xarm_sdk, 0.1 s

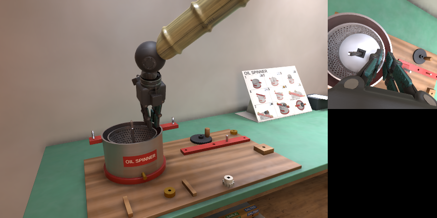R 896 -192 173, 33 -15 -93, -18 -98 10, 14. Camera 300 163 410, 79 -54 -28, -58 -82 -5
arm.set_servo_cartesian([895.7, -192.5, 173.4, 174.1, -20.8, -8.5])
arm.set_gripper_position(103)

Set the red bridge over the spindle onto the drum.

arm.set_servo_cartesian([895.7, -192.4, 175.2, 174.1, -20.7, -8.5])
